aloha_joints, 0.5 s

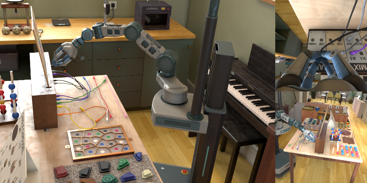R joints 65 -59 47 60 -26 27 -55, 799 -74 141, 66 34 -67, 10 85 52, 0, tips 0 -9 158, 10 0 159, 0 8 158, -9 0 158. Torso joints 554. Base. Camera 36 1670 925, 13 -88 -45, -98 -17 7
[1.126, -1.036, 0.829, 1.050, -0.455, 0.464, -0.968, 0.00, 0.000, -0.009, 0.158, 0.010, 0.000, 0.159, 0.000, 0.008, 0.158, -0.009, 0.000, 0.158, 0.554, 0.000, 0.000, 0.000]

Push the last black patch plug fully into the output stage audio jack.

[1.176, -1.072, 0.803, 1.093, -0.470, 0.432, -0.985, 0.15, 0.000, -0.021, 0.158, 0.021, 0.000, 0.157, 0.000, 0.021, 0.157, -0.021, 0.000, 0.157, 0.554, 0.000, 0.000, 0.003]
